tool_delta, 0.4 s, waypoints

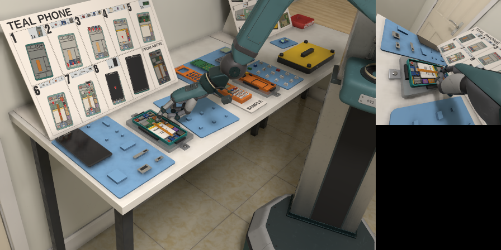R 17 685 984, -16 99 0, -99 -16 0, 0, tips 33 78 95, 29 110 121, 5 40 64. Base. Camera 1507, 4 58 81, 100 -7 0

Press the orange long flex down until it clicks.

R500499505500500500500t500500500i500500500m500499500 B500500500
